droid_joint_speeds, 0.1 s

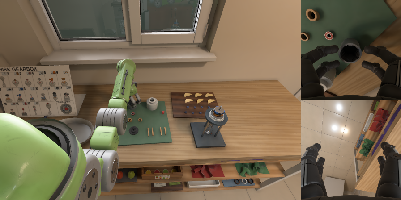R joints 30 1 96 22 107 163 27, 473 -425 185, 0 0 -100, 64 77 0, 126, tips 18 -74 147, 18 74 147, -18 74 147, -18 -74 147. L joints 25 29 43 30 45 -127 -90, 591 432 52, 0 0 -100, 35 94 0, 49, tips 19 33 130, 18 -32 131, -18 -32 131, -18 32 131. Torso joints 695. Base. Head 28 46. Camera 105 38 703, 61 33 -72, 47 -88 0

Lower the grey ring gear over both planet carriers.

[0.00, 0.00, 0.00, 0.00, 0.00, 0.00, 0.00, 0.00, 0.000, 0.000, 0.000, 0.000, 0.000, 0.000, 0.000, 0.000, 0.000, 0.000, 0.000, 0.000, 0.00, 0.02, -0.11, 0.02, -0.07, 0.12, -0.07, 0.62, 0.000, 0.000, 0.000, 0.000, 0.000, 0.000, 0.000, 0.000, 0.000, 0.000, 0.000, 0.000, 0.000, 0.000, 0.000, 0.00, 0.00, 0.00]
